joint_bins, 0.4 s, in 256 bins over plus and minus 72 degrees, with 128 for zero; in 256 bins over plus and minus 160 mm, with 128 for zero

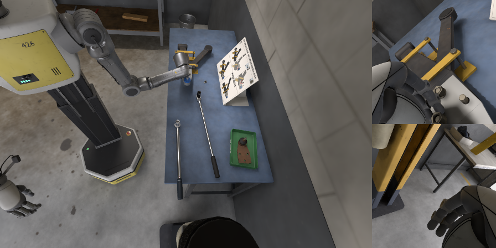R joints 43 69 -87 134 8 -63 90, 485 -226 193, 0 0 -100, 99 17 0, 43, tips 14 21 134, 25 81 135, 7 80 136, -11 81 131. L joints -1 9 80 96 -31 -88 62, -13 724 96, 0 -1 -100, 83 -56 0, 10, tips 16 -37 134, 26 -64 135, 6 -62 135, -11 -43 70. Torso joints 921. Base. Camera 826 250 1025, -42 28 -87, 45 89 7

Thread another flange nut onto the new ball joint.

128 128 128 128 128 128 128 106 128 128 128 128 128 128 128 128 128 128 128 128 97 121 114 145 191 155 63 0 128 127 128 128 130 127 128 129 129 128 128 126 128 128 128 128
